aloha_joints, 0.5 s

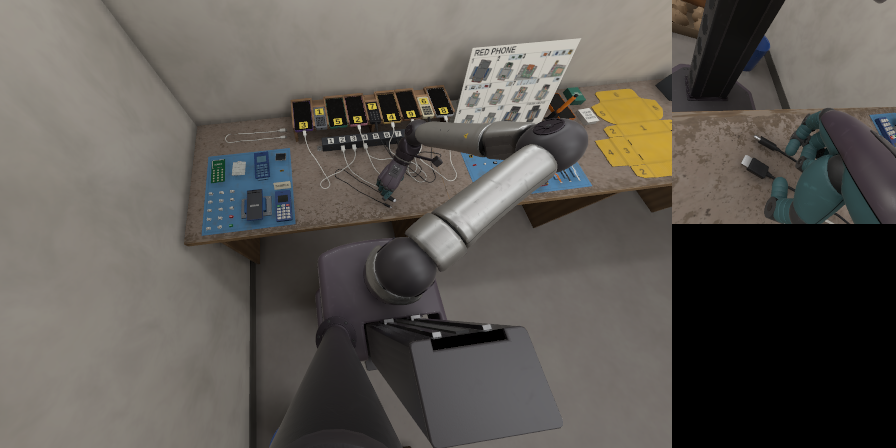R joints 60 73 52 96 143 -73 49, 389 -111 32, 0 0 -100, -74 67 0, 15, tips 17 26 106, 17 68 108, 7 43 74, -10 40 66, -21 39 60. Torso joints 734. Base. Camera -2 145 794, 36 -5 -93, -13 -99 0
[1.042, 1.270, 0.914, 1.668, 2.492, -1.272, 0.861, 0.15, 0.017, 0.026, 0.106, 0.017, 0.068, 0.108, 0.007, 0.043, 0.074, -0.010, 0.040, 0.066, -0.021, 0.039, 0.060, 0.734, 0.000, 0.000, 0.000]

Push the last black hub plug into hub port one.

[1.040, 1.286, 0.900, 1.662, 2.482, -1.262, 0.854, 0.16, 0.017, 0.026, 0.106, 0.017, 0.068, 0.108, 0.007, 0.043, 0.074, -0.010, 0.040, 0.066, -0.021, 0.040, 0.059, 0.734, 0.000, 0.000, 0.000]
